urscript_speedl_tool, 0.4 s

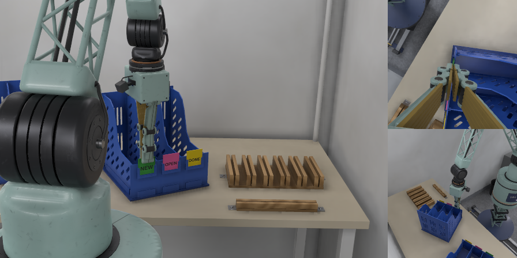R -115 560 1393, 0 100 0, -46 0 89, 0. Base. Camera 693, 1 33 94, 100 -3 0

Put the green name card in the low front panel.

speedl(in_tool([0.000, 0.000, 0.000, 0.00, 0.00, 0.00]), a=5)
rq_move(240)
set_base([0.000, 0.000, 0.000])
